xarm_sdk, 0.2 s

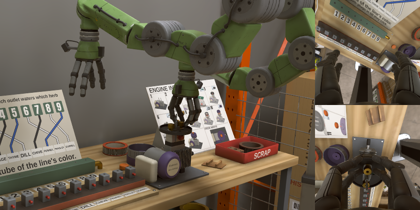R 430 -271 191, -1 0 -100, -97 24 1, 22, tips 18 -19 147, 18 19 147, -18 21 147, -18 -20 147. L 628 51 329, 0 0 -100, 14 -99 0, 126, tips 18 74 147, 18 -74 147, -18 -74 147, -18 74 147. Base. Camera -259 1416 635, 42 -88 -21, -90 -44 5
right.set_servo_cartesian([429.6, -271.2, 190.7, 179.6, 0.1, -104.0])
right.set_gripper_position(151)
right.move_thumb(18.3, -19.4, 146.7)
right.move_index(18.4, 19.0, 146.8)
right.move_middle(-18.4, 20.9, 147.0)
right.move_ring(-18.4, -19.8, 146.6)
left.set_servo_cartesian([627.9, 50.7, 329.3, -179.8, -0.1, 8.1])
left.set_gripper_position(850)
left.move_thumb(18.4, 74.0, 146.6)
left.move_index(18.4, -74.1, 146.5)
left.move_middle(-18.4, -74.1, 146.5)
left.move_ring(-18.4, 74.1, 146.5)
base.move(0.0, 0.0, 0.0)

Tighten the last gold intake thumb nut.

right.set_servo_cartesian([439.3, -271.6, 190.9, 180.3, 0.2, -73.0])
right.set_gripper_position(94)
right.move_thumb(18.3, -14.4, 146.7)
right.move_index(18.4, 14.0, 146.8)
right.move_middle(-18.4, 14.9, 147.0)
right.move_ring(-18.4, -14.8, 146.6)
left.set_servo_cartesian([627.9, 50.9, 329.3, -179.8, -0.2, 8.2])
base.move(-0.1, -0.1, 0.0)
